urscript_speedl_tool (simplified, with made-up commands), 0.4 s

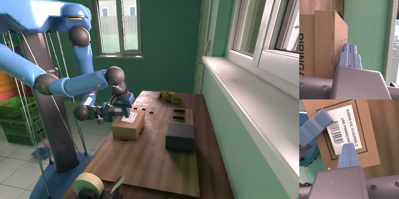R -112 356 680, 11 93 36, 96 0 -29, 0. L -130 385 758, 96 11 24, 15 -98 -16, 0. Base. Camera 1282, 0 38 92, 100 1 0

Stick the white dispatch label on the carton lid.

right: speedl(in_tool([0.017, 0.015, 0.069, 0.00, 0.00, 0.00]), a=5)
right: rq_move(255)
left: speedl(in_tool([0.000, 0.000, 0.000, 0.00, 0.00, 0.00]), a=5)
left: rq_move(255)
set_base([0.000, 0.000, 0.000])
